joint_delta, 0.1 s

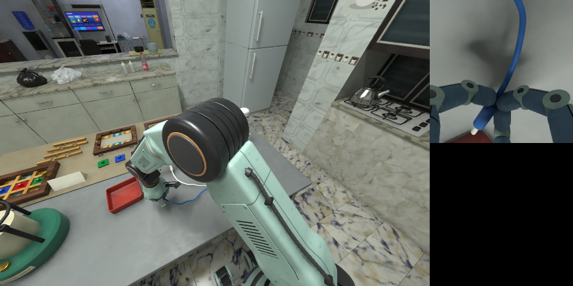R joints -31 31 98 -7 43 -93, 417 266 53, -1 0 -100, -63 78 0, 3, tips 0 -15 132, 2 2 133, -8 6 131. Torso joints 225. Base. Camera 50 175 678, 66 -31 -68, -42 -91 0

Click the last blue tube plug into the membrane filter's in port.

R532531441505522608498t500513491i483489484m512492489 B500500500
